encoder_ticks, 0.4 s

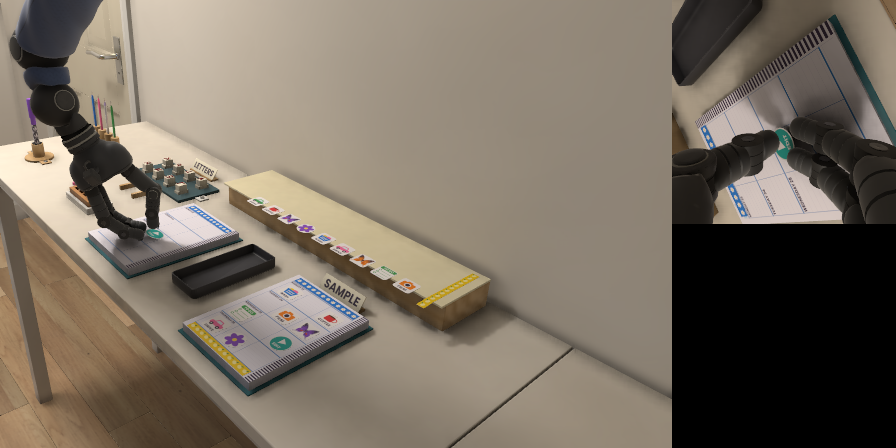R joints 103 4 -128 118 -72 -25 49, 662 -11 -1, 44 -20 -88, -79 38 -48, 8, tips 0 -16 176, 15 15 178, -15 14 178. Torso joints 788. Camera 380 -1062 530, 51 74 -44, 84 -55 5
3220,2089,587,3387,1229,1763,2604,8,0,-16,176,15,15,178,-15,14,178,788

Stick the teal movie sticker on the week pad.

3213,2082,587,3386,1226,1762,2611,7,0,-16,176,15,14,177,-15,13,178,788
